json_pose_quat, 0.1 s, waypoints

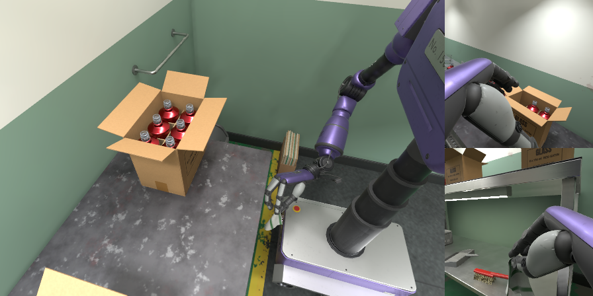R 415 79 548, 21 76 -62, 86 16 49, 3, tips 23 77 216, 38 94 221, 7 118 217, -22 102 213, -48 105 191. L 461 764 1226, 79 -26 -55, -49 -81 -32, 168, tips 26 19 216, 37 -182 218, 7 -183 219, -22 -184 213, -49 -181 180. Camera 544 717 1610, 17 -66 -73, -96 -27 2
{"right": {"position": [0.415, 0.079, 0.548], "rotation": [0.135, -0.498, -0.750, -0.414], "gripper": 0.003, "thumb": [0.023, 0.077, 0.216], "index": [0.038, 0.094, 0.221], "middle": [0.007, 0.118, 0.217], "ring": [-0.022, 0.102, 0.213], "little": [-0.048, 0.105, 0.191]}, "left": {"position": [0.461, 0.764, 1.226], "rotation": [0.016, -0.826, 0.307, -0.473], "gripper": 0.168, "thumb": [0.026, 0.019, 0.216], "index": [0.037, -0.182, 0.218], "middle": [0.007, -0.183, 0.219], "ring": [-0.022, -0.184, 0.213], "little": [-0.049, -0.181, 0.180]}}

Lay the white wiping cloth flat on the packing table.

{"right": {"position": [0.400, 0.045, 0.663], "rotation": [0.194, -0.520, -0.732, -0.395], "gripper": 0.000, "thumb": [0.030, 0.103, 0.205], "index": [0.035, 0.071, 0.212], "middle": [0.007, 0.119, 0.217], "little": [-0.048, 0.106, 0.191]}, "left": {"position": [0.460, 0.764, 1.225], "rotation": [0.016, -0.826, 0.307, -0.472]}}
